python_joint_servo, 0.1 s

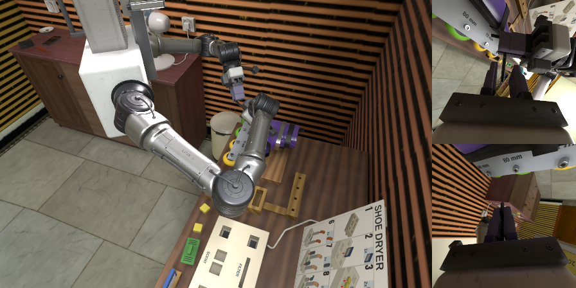R joints 67 55 -68 119 -74 61 106, 440 -136 216, -5 71 -70, -79 -46 -41, 5. L joints 72 20 -68 118 76 -67 -84, 411 -92 267, 4 -70 -71, 4 -71 70, 24. Torso joints 320. Base. Camera 150 -894 878, 14 68 -72, 97 -23 -3
right.servo_j([1.164, 0.962, -1.185, 2.078, -1.287, 1.066, 1.855])
right.gripper.move(0.005)
left.servo_j([1.253, 0.348, -1.186, 2.054, 1.334, -1.169, -1.461])
left.gripper.move(0.024)
torso.move(0.320)
base.move(0.000, 0.000, 0.000)

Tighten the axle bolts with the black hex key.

right.servo_j([1.163, 0.966, -1.185, 2.082, -1.292, 1.066, 1.848])
right.gripper.move(0.000)
left.servo_j([1.254, 0.351, -1.183, 2.056, 1.339, -1.171, -1.463])
